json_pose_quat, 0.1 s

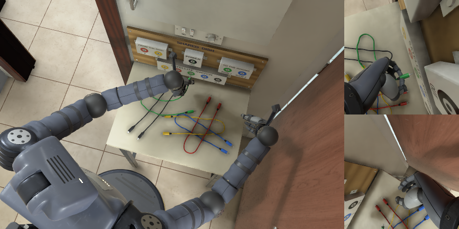R 661 -305 106, 18 78 -60, 45 -61 -66, 20, tips 15 29 124, 21 65 125, 4 65 125, -12 66 122, -28 67 109. L 668 -25 82, 59 -51 -63, 25 -63 74, 0, tips 18 -36 106, 19 -57 107, 7 -45 63, -10 -43 56, -22 -42 51. Base. Camera 150 -266 1368, 26 17 -95, 54 -84 0
{"right": {"position": [0.661, -0.305, 0.106], "rotation": [0.409, -0.878, -0.170, -0.183], "gripper": 0.020, "thumb": [0.015, 0.029, 0.124], "index": [0.021, 0.065, 0.125], "middle": [0.004, 0.065, 0.125], "ring": [-0.012, 0.066, 0.122], "little": [-0.028, 0.067, 0.109]}, "left": {"position": [0.668, -0.025, 0.082], "rotation": [0.358, 0.870, 0.243, 0.238], "gripper": 0.000, "thumb": [0.018, -0.036, 0.106], "index": [0.019, -0.057, 0.107], "middle": [0.007, -0.045, 0.063], "ring": [-0.010, -0.043, 0.056], "little": [-0.022, -0.042, 0.051]}, "base": [0.000, 0.000, 0.000]}

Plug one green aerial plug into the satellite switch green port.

{"right": {"position": [0.661, -0.305, 0.107], "rotation": [0.408, -0.879, -0.166, -0.184], "index": [0.021, 0.065, 0.126]}, "left": {"position": [0.670, -0.025, 0.082], "rotation": [0.358, 0.869, 0.244, 0.237], "thumb": [0.020, -0.050, 0.098], "index": [0.022, -0.043, 0.099], "little": [-0.021, -0.042, 0.051]}}
